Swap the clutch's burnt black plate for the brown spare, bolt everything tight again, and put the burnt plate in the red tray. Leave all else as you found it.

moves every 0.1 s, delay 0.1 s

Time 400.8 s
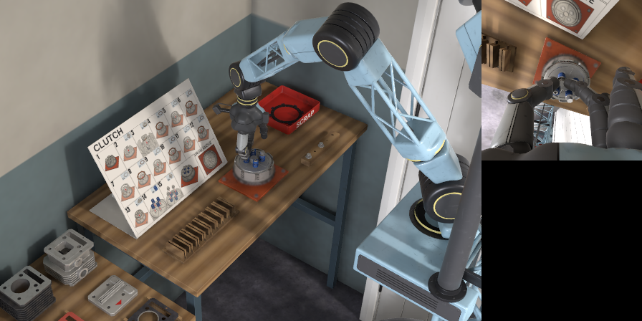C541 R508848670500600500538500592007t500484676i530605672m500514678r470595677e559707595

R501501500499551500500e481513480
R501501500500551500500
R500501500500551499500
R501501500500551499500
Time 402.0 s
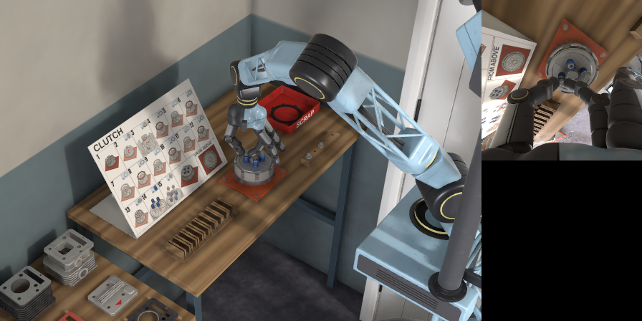C541 R508848670500600500599500484007t500483676i530605672m500514678r470594677e547717580

R501495500500496500500
R500496500500480500500t500499500m500501500
R500499500500461500500
R500499501500450500500t500496500i500502499m500503500r500502499
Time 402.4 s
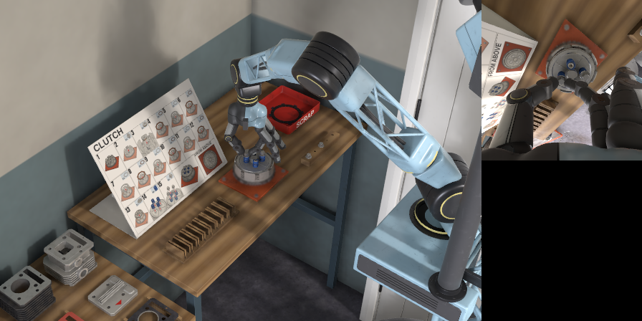C541 R509847670500600500600500495009t500482677i530605672m500515678r470594677e549715581

R501499501500448500500t500497500e516487519
R500499500500449500500
R499500499500449500500t500499499i500508494r500513493
R500500500500449501500t500500499i500513491r500517490
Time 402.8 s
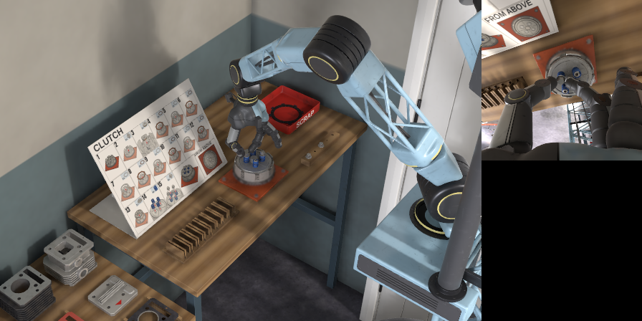C541 R509847670501600500579499561015t500479677i530606671m500517678r470596676e555710589

R500500500499449501500i500513490r500519488
R500500500499449500500t500501500i500511491r500516489
R500499500500449500500i500508494r500512491e512493515
R501499500500449500500r500509493
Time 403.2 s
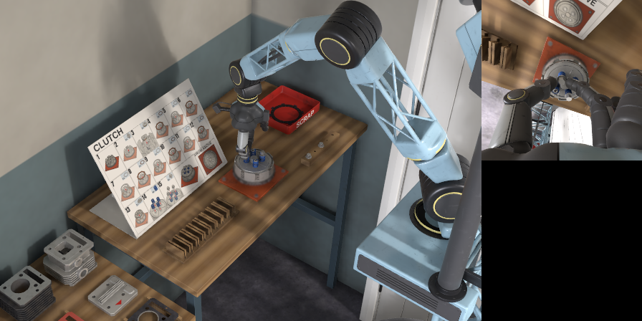C541 R508847670500600500518500598015t500479676i530619662m500517678r470615664e562706597

R501500499500449500500
R500500501500449500500i500501499
R500500500500449500500
R500499500500449500500r500501499
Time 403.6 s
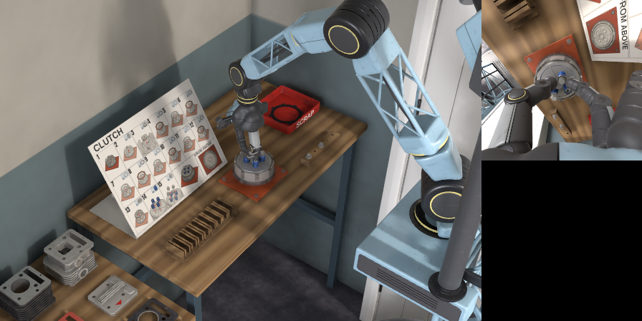C541 R509847670500600500448500586014t500480676i530623659m500517678r470624658e567703603

R500500500500449501500
R500500500500449501500
R500500500500450500500e510498513
R500499500500450500500
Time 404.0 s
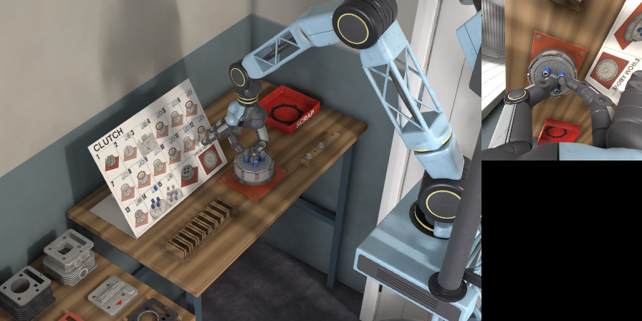C541 R508847670500600500404500530014t500480676i530623658m500517678r470625657e572701610

R500500500500451500500
R501500501500451500500
R501500500500451500500
R500499500500451500500
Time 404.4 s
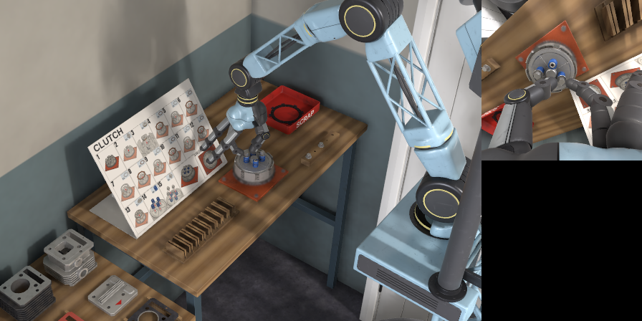C541 R508847670500600500408500461014t500480676i530623658m500517678r470625657e576701616

R500500500500451500500
R500500500500451500500e507500512
R500500500500451500500
R500500500500451500500
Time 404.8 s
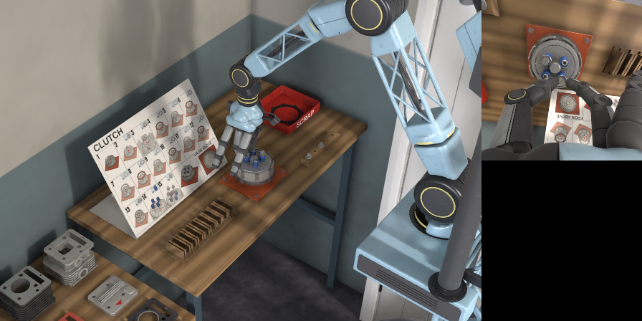C541 R509847670500600500455500411014t500480676i530623658m500517678r470625657e580701622

R500501501500452500500
R500502500500452500500
R500503499500465500500
R500504500500483500500
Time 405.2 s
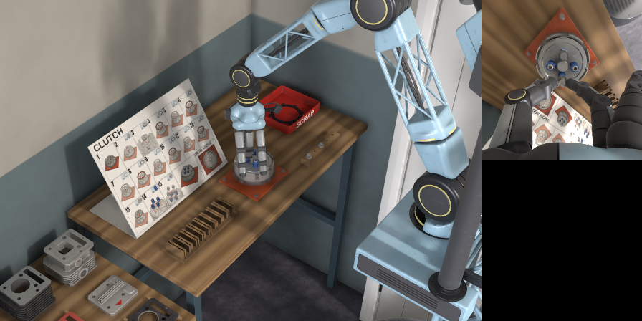C541 R508847670500600500522500403014t500480676i530623658m500518678r470625657e584701628

R500504500
hold
hold
hold
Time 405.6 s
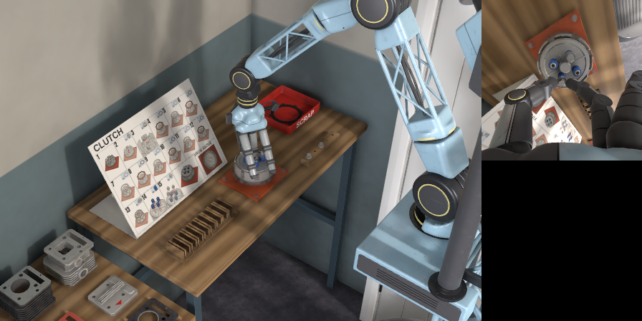C541 R509849670500600500537500407014t500480676i530623658m500518678r470625657e584702630

R499500500t500501500m500499500
Rt500505500m500496500
Rt500506500m500495500
Rt500506500m500495500
Rt500502499m500498499
